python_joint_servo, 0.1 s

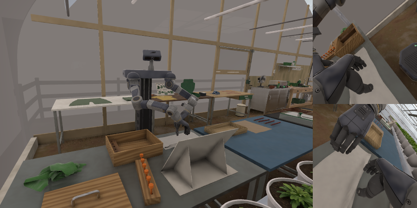R joints 8 69 -70 41 96 -69 -68, 593 8 91, 0 0 -100, 1 100 0, 58, tips 15 10 124, 21 84 125, 4 83 125, -12 84 122, -28 85 109. L joints 45 59 -84 87 89 -71 -55, 454 88 92, 0 0 -100, 2 100 0, 59, tips 15 -10 125, 21 -84 126, 4 -84 125, -12 -84 122, -28 -85 109. Torso joints 624. Base. Camera 1497 -720 589, -86 47 -23, 47 88 3
right.servo_j([0.147, 1.203, -1.227, 0.708, 1.672, -1.210, -1.183])
right.gripper.move(0.058)
right.move_thumb(0.015, 0.010, 0.124)
right.move_index(0.021, 0.084, 0.125)
right.move_middle(0.004, 0.083, 0.125)
right.move_ring(-0.012, 0.084, 0.122)
right.move_little(-0.028, 0.085, 0.109)
left.servo_j([0.778, 1.037, -1.461, 1.520, 1.547, -1.246, -0.965])
left.gripper.move(0.059)
left.move_thumb(0.015, -0.010, 0.125)
left.move_index(0.021, -0.084, 0.126)
left.move_middle(0.004, -0.084, 0.125)
left.move_ring(-0.012, -0.084, 0.122)
left.move_little(-0.028, -0.085, 0.109)
torso.move(0.624)
base.move(0.000, 0.000, 0.000)

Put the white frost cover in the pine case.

right.servo_j([0.124, 1.192, -1.224, 0.681, 1.668, -1.194, -1.193])
right.move_thumb(0.015, 0.009, 0.125)
right.move_ring(-0.013, 0.084, 0.122)
left.servo_j([0.750, 1.024, -1.462, 1.489, 1.536, -1.228, -0.971])
left.move_index(0.021, -0.084, 0.125)
left.move_little(-0.027, -0.085, 0.109)
